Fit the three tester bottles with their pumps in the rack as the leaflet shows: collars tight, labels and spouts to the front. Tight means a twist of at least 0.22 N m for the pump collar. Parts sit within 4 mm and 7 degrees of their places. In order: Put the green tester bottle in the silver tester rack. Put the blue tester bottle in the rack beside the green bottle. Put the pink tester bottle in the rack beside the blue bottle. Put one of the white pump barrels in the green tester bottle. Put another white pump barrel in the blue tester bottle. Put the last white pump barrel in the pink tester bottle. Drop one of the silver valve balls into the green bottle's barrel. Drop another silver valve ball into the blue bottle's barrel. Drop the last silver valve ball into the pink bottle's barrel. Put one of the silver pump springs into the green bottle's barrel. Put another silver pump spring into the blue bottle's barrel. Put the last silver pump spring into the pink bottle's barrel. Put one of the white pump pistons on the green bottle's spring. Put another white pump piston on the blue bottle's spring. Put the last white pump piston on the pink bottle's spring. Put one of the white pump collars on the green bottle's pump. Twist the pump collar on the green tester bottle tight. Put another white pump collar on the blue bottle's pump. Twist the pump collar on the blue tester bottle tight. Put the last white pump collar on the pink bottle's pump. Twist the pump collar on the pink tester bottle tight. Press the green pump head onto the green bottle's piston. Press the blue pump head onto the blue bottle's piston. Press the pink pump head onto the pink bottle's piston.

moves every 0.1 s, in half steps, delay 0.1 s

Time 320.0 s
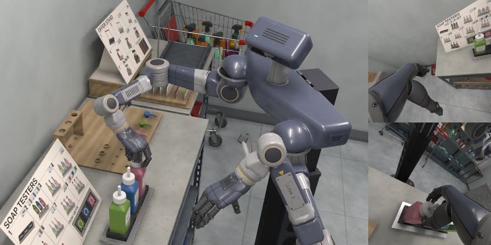C535 R477770583500600500591500459041t515519625i524574625m506574625r490540566l479539559e490719655 L538720473500600500595500530096t515512623i521394624m504394625r487393622l472396602e603729454

R501498502498506501500t500499500i500496500m501498500
R502498501499508502500t500505499i499499500
R502500501501522502500t501513497i499497499m499496498r500500497l500500498e508496519
R502500501500542500500t502520496i499494499m499493498l501500497
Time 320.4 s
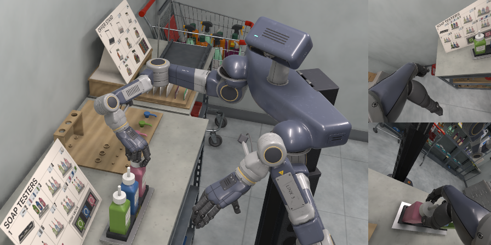C535 R477770583500600500589500454038t515519625i524571625m507572626r490540566l479539559e491719656 L538720473500600500595500530096t515512623i521394624m504394625r487393622l472396602e603729454

R501500504500568500500i499493498m499492497r500500497e530500558
R501500504500592500500i499491498m500490497r500500497l501501497
R501500504498602501500r500500497e552490578
R502498501498602501500r500500497l500500498
